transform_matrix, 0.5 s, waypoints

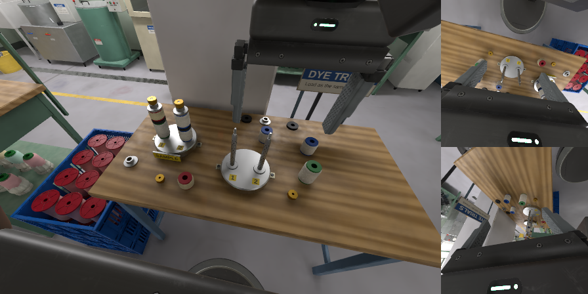R 348 -558 380, 42 46 -78, -91 24 -34, 110. L 315 -35 418, 0 0 -100, 0 100 0, 110. Base. Head 11 49. Camera 126 14 558, 65 12 -75, 19 -98 0
right matrix: -0.035 -0.907 0.420 0.348 -0.855 0.245 0.457 -0.558 -0.517 -0.344 -0.784 0.380; gripper: 0.110
left matrix: -1.000 -0.001 0.000 0.315 -0.001 1.000 0.000 -0.035 0.000 0.000 -1.000 0.418; gripper: 0.110
base: 0.000 0.000 0.000
head: 0.188 0.851

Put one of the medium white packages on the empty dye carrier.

right matrix: 0.709 -0.527 0.469 0.376 -0.658 -0.255 0.708 -0.506 -0.253 -0.811 -0.528 0.386
left matrix: -1.000 -0.001 0.000 0.315 -0.001 1.000 0.000 -0.034 0.000 0.000 -1.000 0.418
base: 0.000 0.000 0.001
